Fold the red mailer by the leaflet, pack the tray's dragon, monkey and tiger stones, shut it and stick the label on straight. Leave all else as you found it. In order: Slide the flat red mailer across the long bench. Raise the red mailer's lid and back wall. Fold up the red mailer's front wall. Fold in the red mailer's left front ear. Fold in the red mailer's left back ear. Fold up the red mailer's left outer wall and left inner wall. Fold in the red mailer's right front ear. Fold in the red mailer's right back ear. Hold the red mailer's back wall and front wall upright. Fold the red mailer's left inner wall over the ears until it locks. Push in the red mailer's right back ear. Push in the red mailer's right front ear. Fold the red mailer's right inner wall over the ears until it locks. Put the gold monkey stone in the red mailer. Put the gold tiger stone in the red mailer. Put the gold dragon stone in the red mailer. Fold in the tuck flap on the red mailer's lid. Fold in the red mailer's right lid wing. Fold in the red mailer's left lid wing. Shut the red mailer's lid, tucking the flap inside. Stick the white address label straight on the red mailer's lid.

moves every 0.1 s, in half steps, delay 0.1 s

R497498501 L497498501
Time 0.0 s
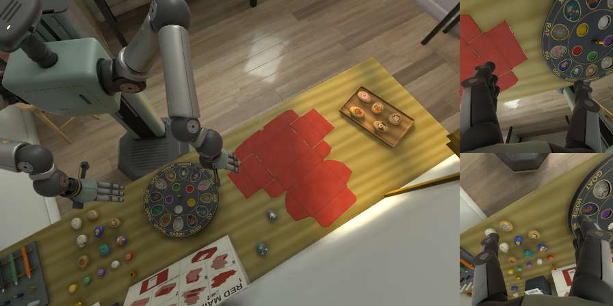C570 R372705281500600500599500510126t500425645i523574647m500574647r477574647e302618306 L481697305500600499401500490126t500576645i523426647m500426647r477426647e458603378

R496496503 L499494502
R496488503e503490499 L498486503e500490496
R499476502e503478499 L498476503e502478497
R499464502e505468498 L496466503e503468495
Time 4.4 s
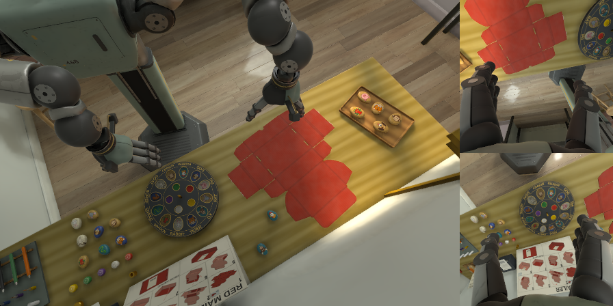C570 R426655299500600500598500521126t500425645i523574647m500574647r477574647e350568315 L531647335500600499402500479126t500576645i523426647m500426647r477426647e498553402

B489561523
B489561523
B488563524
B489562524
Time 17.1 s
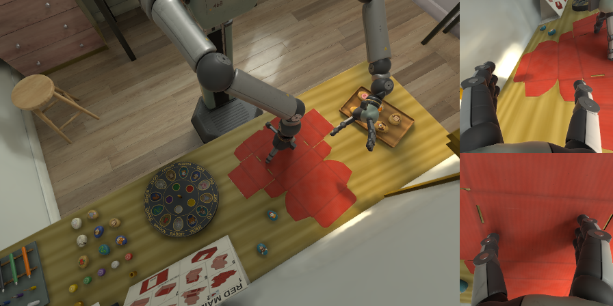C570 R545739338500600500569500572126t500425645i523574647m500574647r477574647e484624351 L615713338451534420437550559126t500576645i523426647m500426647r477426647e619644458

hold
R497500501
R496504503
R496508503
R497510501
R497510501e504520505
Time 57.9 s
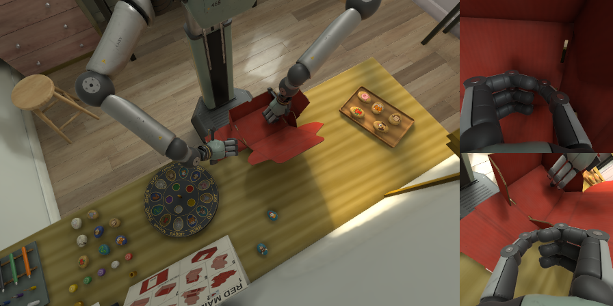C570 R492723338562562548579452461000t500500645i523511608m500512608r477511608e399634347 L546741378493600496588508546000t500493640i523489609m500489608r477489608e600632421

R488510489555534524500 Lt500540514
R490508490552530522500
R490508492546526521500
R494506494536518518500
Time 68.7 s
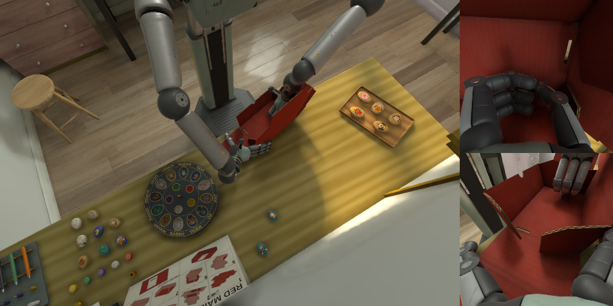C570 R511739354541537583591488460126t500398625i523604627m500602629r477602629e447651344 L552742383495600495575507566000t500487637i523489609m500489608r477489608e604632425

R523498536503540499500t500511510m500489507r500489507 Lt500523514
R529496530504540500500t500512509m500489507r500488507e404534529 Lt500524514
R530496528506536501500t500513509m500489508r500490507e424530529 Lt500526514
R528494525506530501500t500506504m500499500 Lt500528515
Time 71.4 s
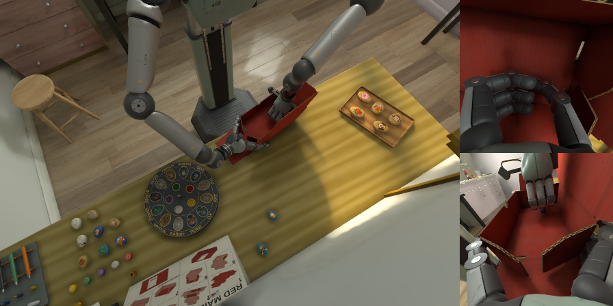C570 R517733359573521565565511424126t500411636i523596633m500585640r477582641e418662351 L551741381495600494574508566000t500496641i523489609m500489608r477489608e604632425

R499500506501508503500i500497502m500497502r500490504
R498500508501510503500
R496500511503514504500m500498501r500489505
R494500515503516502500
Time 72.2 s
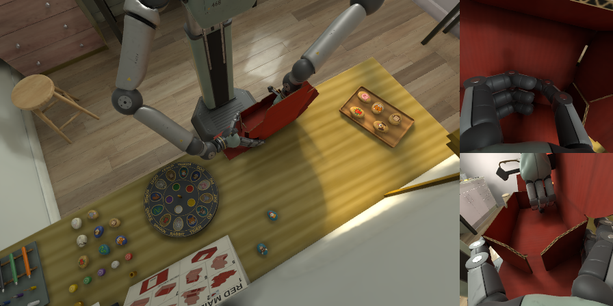C570 R514733363581521555554510417126t500415638i523593636m500582641r477582641e405664357 L551741382495600494575508566000t500498642i523489609m500489608r477489608e604632425

Rt500508504m500494503r500485506
R500502509503506504500i500499501m500492504r500483507
Rr500482507 Lt500534512
Ri500499500
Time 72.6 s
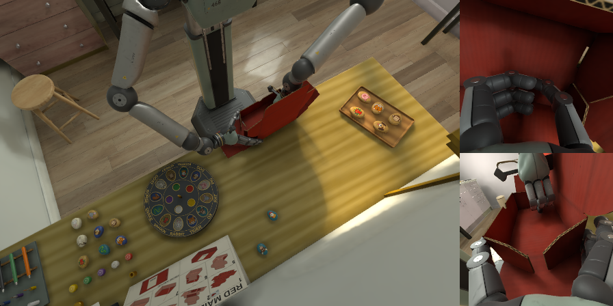C570 R513733364584520550549511413126t500416639i523593636m500581642r477583641e400665360 L551740382495600495575507565000t500499642i523489609m500489608r477489608e604632425

Rt500507504
hold
Lt500533512
hold
Rt500507503
R502502505 L508524507
R503502504503500502500 L506516506t500532512
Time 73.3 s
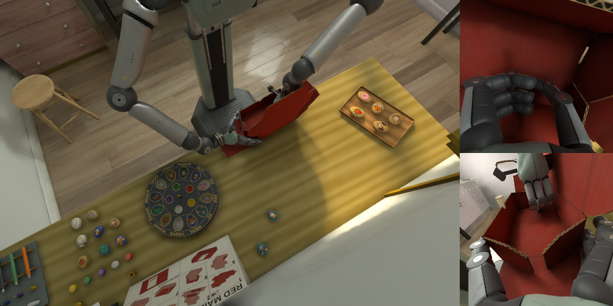C570 R513733364584521549548510413126t500415638i523592636m500580642r477582642e400665361 L550740382495600495575507565000t500499643i523489609m500489608r477489608e604632425

L504502505
R503502504503498504500 L505490507
Rt500506504 L504490509t500527507
L502496508t500520504
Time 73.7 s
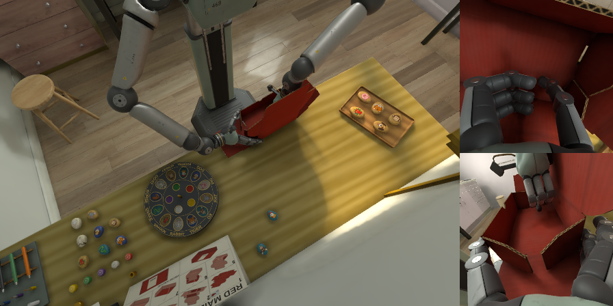C570 R514733364584521550549511413126t500414638i523592636m500579643r477581643e400665360 L550737382496600496575506566012t500518652i523489609m500489608r477489608e604630424

L502500505
Rt500509505i500499501m500495503 Lt500509501
L503502504t500502500
Lt500499500
Ri500498501m500493503r500484506 L503498504t500495499
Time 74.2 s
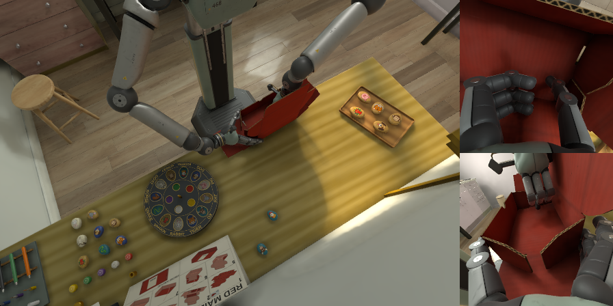C570 R514733364584521550549511413126t500413638i523591636m500579644r477580643e400665360 L550737382496600496575506566019t500526653i523489609m500489608r477489608e604630424

L497482501t500489498
L492460498498500499500t500485496
L501446503487502495500t500482494e515464511
L518442512473506492500t500485494e535458536
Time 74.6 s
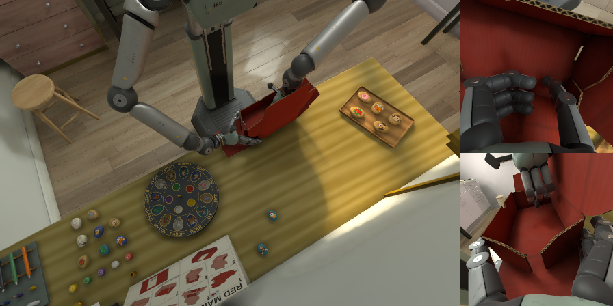C570 R514733364584521550549511413126t500413638i523589637m500579644r477580643e400665360 L550733382496600496575505566011t500517652i523489609m500489608r477489608e604627424

L541430525457510487500t500489495
L557422537446512481500t500493497
L564420540443512480500
R500502504502500501500 L563426535444512480500
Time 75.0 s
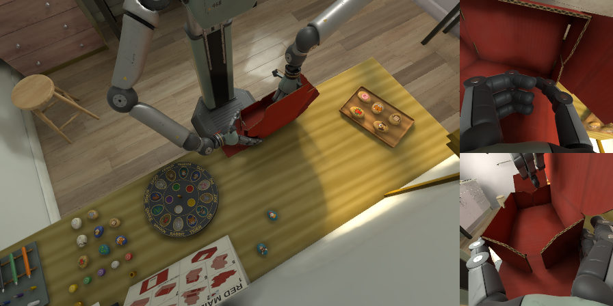C570 R513733364584521550549511414126t500413638i523589637m500579644r477580643e400665360 L557718385505594467580516558000t500502646i523489609m500489608r477489608e615619438

R501502503 L556444520452510483500
L550464500465506485500
L554482477e512506582
L551494458499500497500e502484513
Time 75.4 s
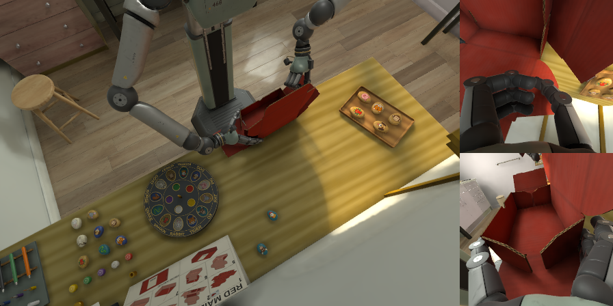C570 R514733365584521550549511413126t500413638i523589637m500578644r477580643e400665360 L570705389512576437586523545000t500500645i523489609m500489608r477489608e626622470

L544502442511500501500
L539508439519500504500
Rt500512506i500498501m500489504r500484506 L528512454519500504500
Rt500513507i500496502m500492503 L519512470514498503500
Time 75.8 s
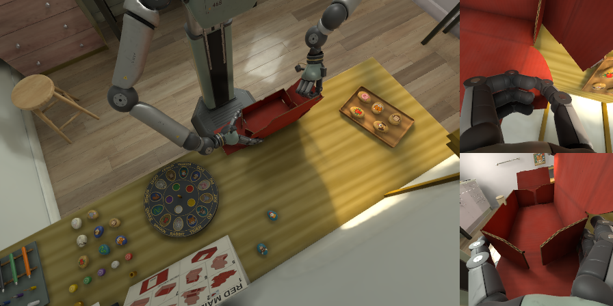C570 R514733364584521550549511413126t500414638i523589637m500578644r477576645e401665360 L580705378512580441586521546000t500499645i523489609m500489608r477489608e625618467

Rt500498500i500492505m500508497r500513495
Ri500494504m500511495r500517493 L497498505500500500500
Rr500515494 L494494510
Rm500504498r500506497
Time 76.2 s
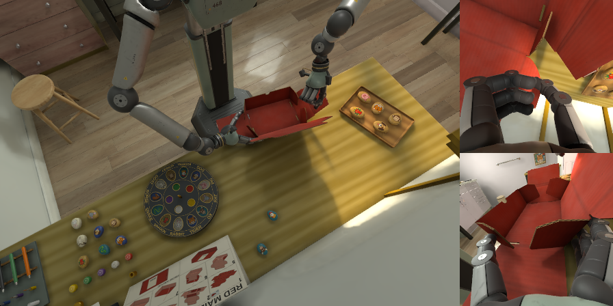C570 R514733365584521551549512414126t500418642i523583641m500579644r477578644e401665360 L582707375511583446586519547000t500500645i523489609m500489608r477489608e624617463

hold
Rt500502501i500497502m500499501r500498501
Rt500499499i500501500m500501499r500502499 L483508509511504501500
Rt500495496i500505497m500505496r500505496 L464522519524512502500
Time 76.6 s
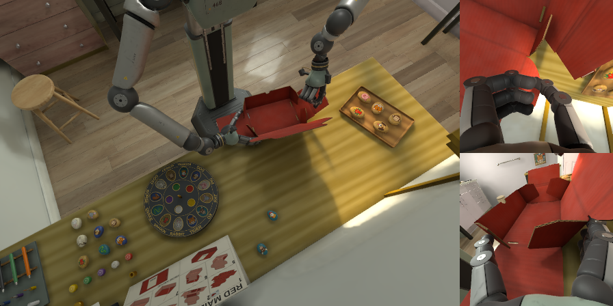C570 R514733365584521551549512414126t500417641i523582642m500581642r477581642e401665360 L582706375511583446586519547000t500500645i523489609m500489608r477489608e624617463

Rt500491493i500509493m500509493r500509493 L447540521536518502500
Rt500488491i500511492m500512492r500511492 L433558522546520503500
Rt500487490i500512492m500513492r500513492 L428568519550522505500
Rt500487489i500513492m500513492r500514492 L429570516548524508500e444520395
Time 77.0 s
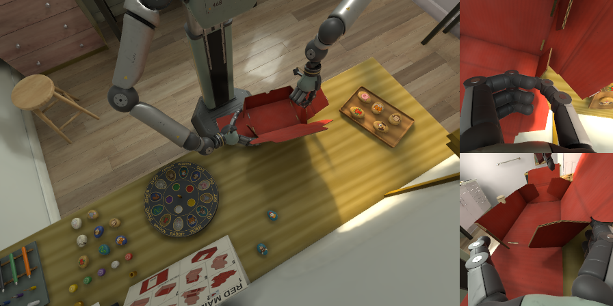C570 R514733365584521551549512414126t500411636i523589637m500589637r477588637e401665360 L571715379504595468591510540000t500500645i523489609m500489608r477489608e619616446

R498500503497498501500i500510494m500509494r500510494 L445568513539520508500
R497502505494494503500 L466564508526514507500
R496502507489490503500 L487560507515508506500
R498502508489488503500 L498554503
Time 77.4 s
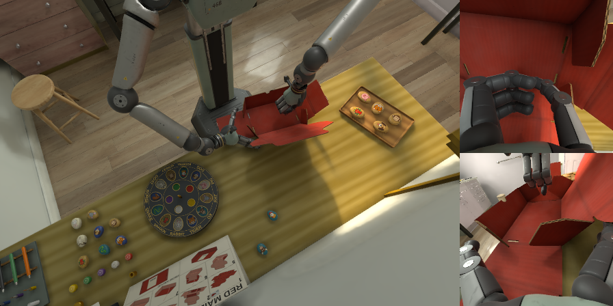C570 R513734365583523552551511414126t500399626i523602629m500601630r477602629e401664360 L559731382496600496596505529000t500500645i523489609m500489608r477489608e609623429

R498504508489488503500 L501546503
R496504507489488503500i500499500 L499540502498500499500
R496504519490490501500 L499530502
R500506532489496499500 L496532500t500503502
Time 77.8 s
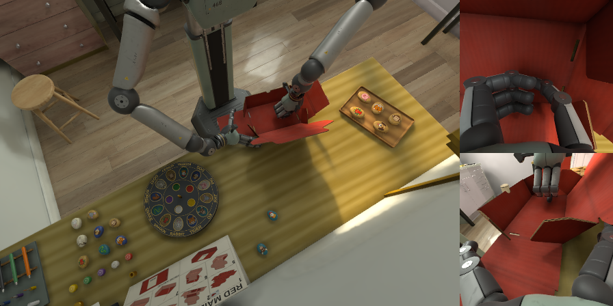C570 R512735366577529557558505418126t500398625i523603629m500601630r477602629e404662357 L560740383495600499596505528000t500497643i523489609m500489608r477489608e607629427

R510508540491510495500 L498530503t500506504
R521506541496524495500 Lt500509507
R526502535499532497500 Lt500511509
R529498523501536498500t500501501m500499501 Lt500513510
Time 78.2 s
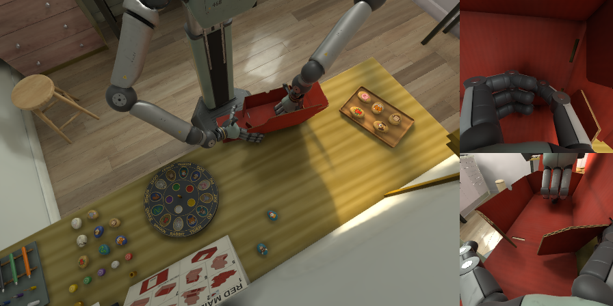C570 R514737373581530550552499415126t500398625i523602629m500601630r477602629e399664361 L560742382495600498596506527000t500490637i523489609m500489608r477489608e607630428

R528498516502534497500t500504504m500495503r500495503 Lt500514511
R525496512504530497500t500507507m500491505r500491505 Lt500516511
R518496508504520497500t500510509m500489507r500489507 Lt500518512
R509496500t500501500m500489507r500489507 Lt500519513
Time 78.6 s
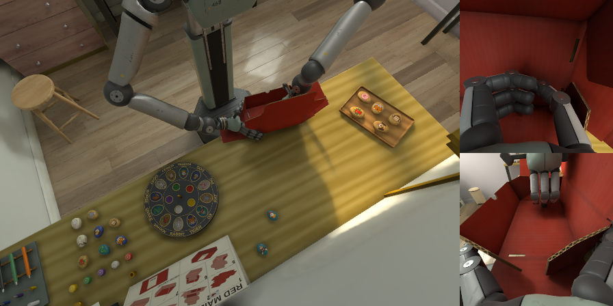C570 R520736377592528528530499404126t500400628i523602629m500596632r477597632e393670369 L560742382495600498596506527000t500491637i523489609m500489608r477489608e607630428

R506496497504502497500t500499499m500502499r500489508 Lt500521513
R502496497t500504503i500499501m500501499r500502499 Lt500522514
R499494497504500497500t500509507i500498502m500501499r500504497 Lt500523514
R496494495504500497500m500498501 Lt500525514
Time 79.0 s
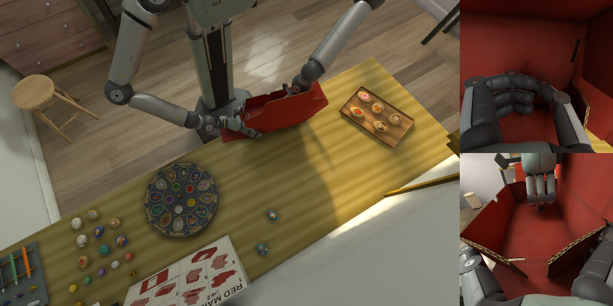C570 R520736376593526526526501404126t500401628i523601629m500593634r477589638e393670370 L559742382494600498596506527000t500492638i523489609m500489608r477489608e607630428

R495496493502500497500i500497502m500497502r500500499 Lt500526514
R496496491502500497500t500504502i500497502r500499500 Lt500526514
R495496493505500496500i500497502m500497501r500498501 Lt500528514
R495496493t500502501i500497502m500498501r500498501e500496496 Lt500529514
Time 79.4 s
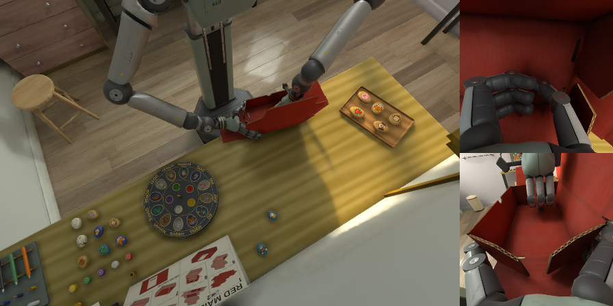C570 R519735375594523526527502404126t500408634i523599631m500591635r477591635e392670371 L559741382494600498596507527000t500493640i523489609m500489608r477489608e607630428

R498498495503500499500t500502502i500498501m500498501e501496494
Rt500504503r500498501 Lt500530513
Rt500506504m500498501
Ri500499501r500498501 Lt500530513
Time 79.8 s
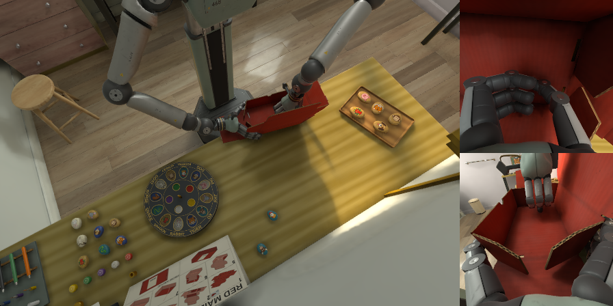C570 R518734374594521527527503404126t500409634i523596633m500589636r477589636e392670370 L559741382494600497596507527000t500494641i523489609m500489608r477489608e607630428

Rt500506504i500498502m500497502r500498501 Lt500531513
Rt500506504m500496503
Rt500506504i500497502r500498502 Lt500532513
Rt500507504i500496502m500495503r500497502 Lt500533513
